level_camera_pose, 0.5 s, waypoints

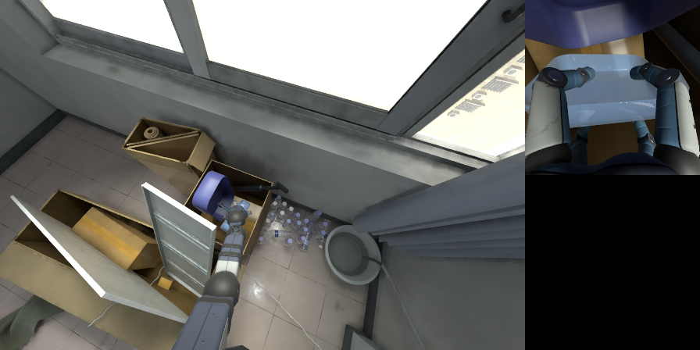R -133 934 189, -12 96 26, 98 7 20, 73, tips 0 -44 146, 45 0 146, 0 45 147, -45 0 146. Base. Head 34 66. Camera 1486, 0 91 41, 100 0 0
R467734297488596526598507520073t500500500i500500500m500500500r500500500 B500500500 E500500

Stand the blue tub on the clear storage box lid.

R471735295494597523598501518069t500509500i489500500m500502500r511500500 E499500
